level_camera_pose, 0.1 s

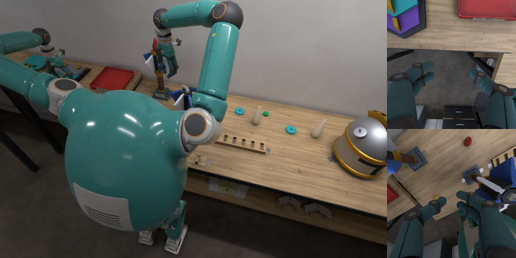R -116 637 866, -1 100 -3, 73 -2 -69, 19, tips 0 -18 146, 12 17 147, -12 18 147. L -661 750 956, 0 100 1, 96 0 -29, 68, tips 0 43 146, 12 -42 147, -12 -42 147. Base. Camera 948, 0 77 64, 100 0 0
R471659466499600497573498431019t500500500i500500500m500500500 L335688489500600501596500471068t500500500i500500500m500500500 B500500500

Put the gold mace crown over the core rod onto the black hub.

R470660466499600497573498432023t500496500i500504500m500504500
